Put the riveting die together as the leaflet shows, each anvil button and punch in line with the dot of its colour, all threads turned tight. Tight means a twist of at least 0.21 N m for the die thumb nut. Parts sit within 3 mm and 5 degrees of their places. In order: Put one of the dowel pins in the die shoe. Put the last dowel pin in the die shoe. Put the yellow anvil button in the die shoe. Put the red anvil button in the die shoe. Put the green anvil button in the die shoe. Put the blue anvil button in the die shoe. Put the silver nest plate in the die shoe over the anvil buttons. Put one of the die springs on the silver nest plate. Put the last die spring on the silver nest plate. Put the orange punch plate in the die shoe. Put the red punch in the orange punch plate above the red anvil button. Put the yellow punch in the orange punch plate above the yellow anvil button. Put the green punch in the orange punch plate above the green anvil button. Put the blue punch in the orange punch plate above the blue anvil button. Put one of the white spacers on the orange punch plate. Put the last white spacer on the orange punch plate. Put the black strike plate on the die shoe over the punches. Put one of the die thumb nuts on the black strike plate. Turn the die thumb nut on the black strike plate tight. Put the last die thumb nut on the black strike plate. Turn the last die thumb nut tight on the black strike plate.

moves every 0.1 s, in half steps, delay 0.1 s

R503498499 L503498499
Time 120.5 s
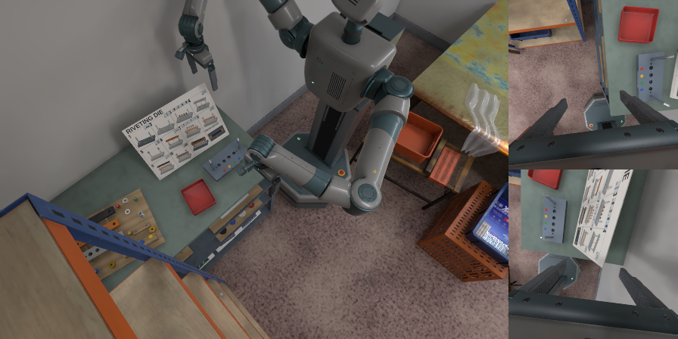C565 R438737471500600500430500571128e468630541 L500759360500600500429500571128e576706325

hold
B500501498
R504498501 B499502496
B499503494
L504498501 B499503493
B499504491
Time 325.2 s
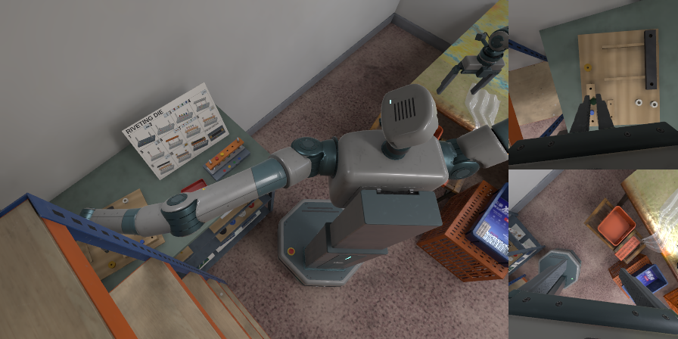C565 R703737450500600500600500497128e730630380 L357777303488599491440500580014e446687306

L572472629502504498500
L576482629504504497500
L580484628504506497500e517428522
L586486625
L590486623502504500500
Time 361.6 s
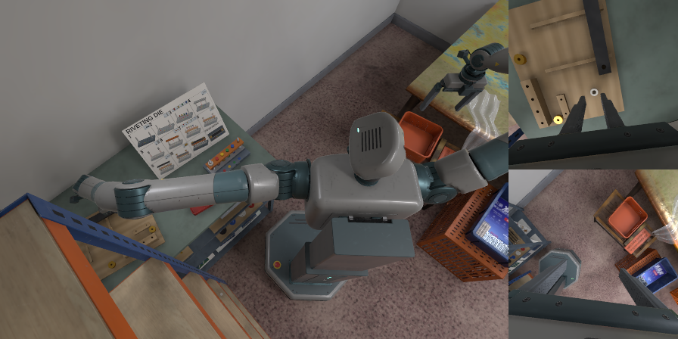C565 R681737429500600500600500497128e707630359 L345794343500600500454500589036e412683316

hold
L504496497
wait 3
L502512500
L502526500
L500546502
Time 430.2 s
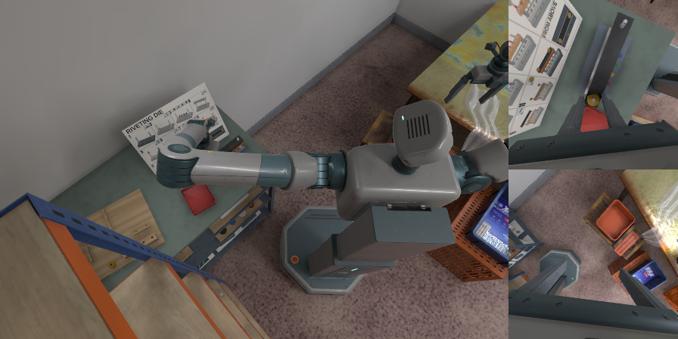C565 R708737438500600500600500497128e735630367 L441784395501600500599499489041e446661331

L500498498500360502500
L502498498500360502500
L502496498500360500500
L502496498500360500500
L500496498500360500500
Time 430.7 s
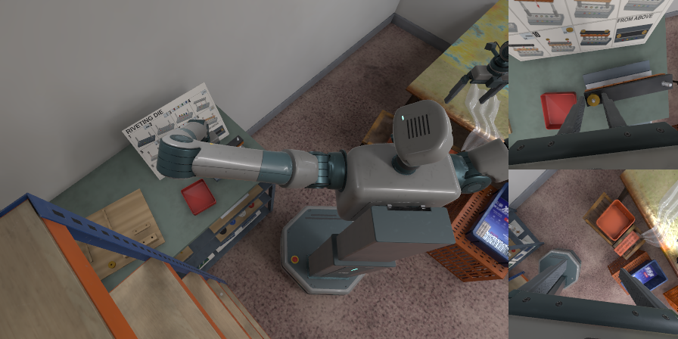C565 R708737438500600500600500497128e735630367 L441784395500600499571500570041e447657335

L502498498500360502500
L502498498500360502500
L502498500500366502500
L502498498500402500500
hold
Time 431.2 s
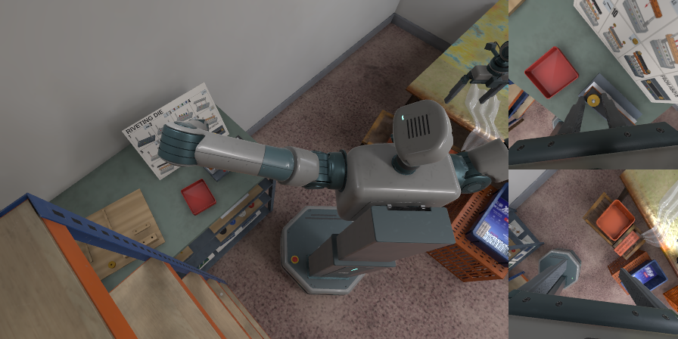C565 R708737438500600500600500497128e735630367 L441784395500600499477501597041e450651342

L502498498
hold
hold
hold
L502498498502542500475
L502498498502584500500
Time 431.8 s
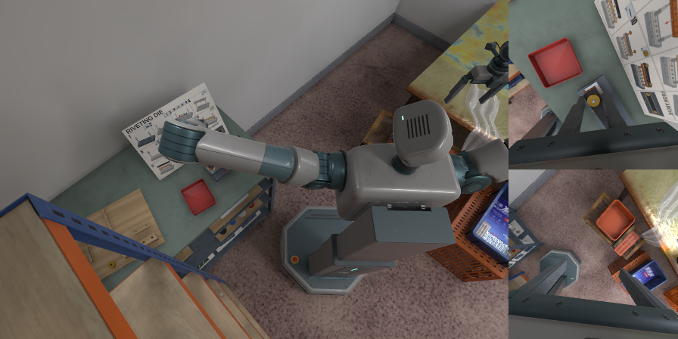C565 R708737438500600500600500497128e735630367 L441784395500600499468501595041e450650343

L502498498502620500500
L502498498500632500500
L502498498500636500500
L502498498500636500500
L502498498500636500500
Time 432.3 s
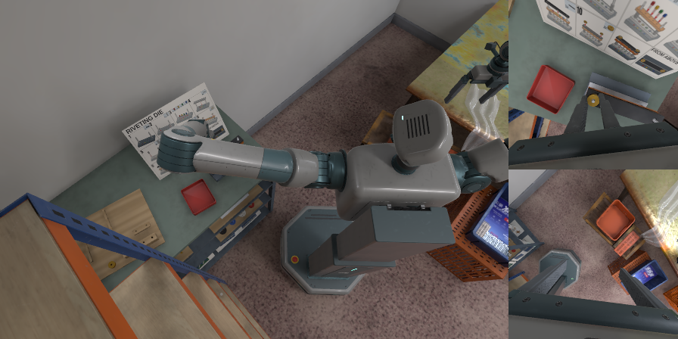C565 R708737438500600500600500497128e735630367 L441784395500600500539500592027e448655337

L502498498500636498500
L501498496500636498500
L501498496500636498500
L501498496502636498500
L499498496502636498500
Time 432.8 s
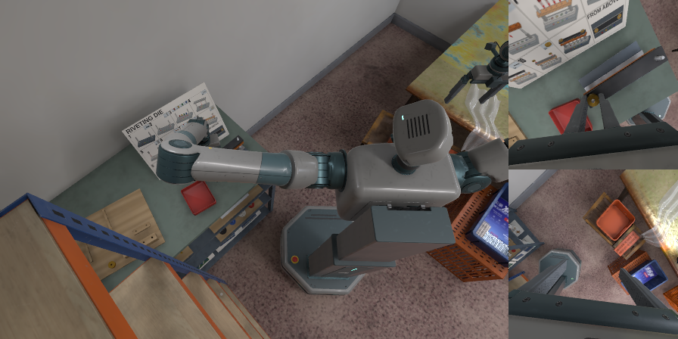C565 R708737438500600500600500497128e735630367 L441784395500600499599500512027e446661331

L499500496500636498500
L499500496500636500500
L499500496500636500500
L499500496500636500500
L499500496500638500500
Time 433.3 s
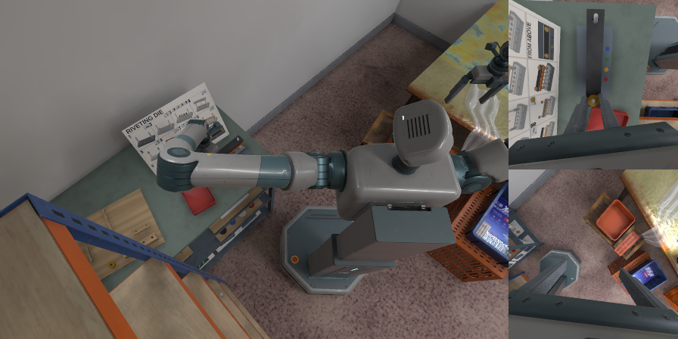C565 R708737438500600500600500497128e735630367 L441784395500600500574500433027e445664329

L499500496500638500500
L500500498500640500500
L502500498500640498500
L504500497500640498500
L504498497500632500500
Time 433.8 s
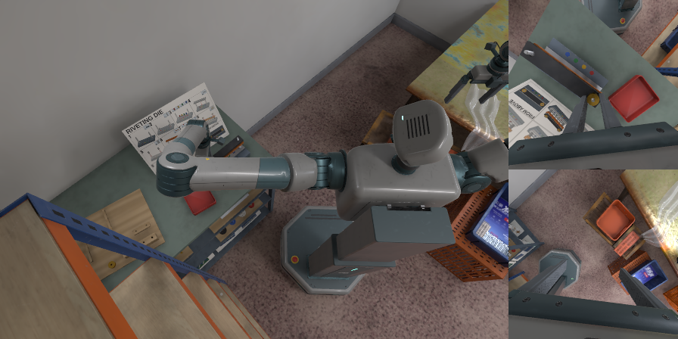C565 R708737438500600500600500497128e735630367 L441784395500600500489500401029e444666327

L501498496500596500500
hold
hold
L500498498
hold
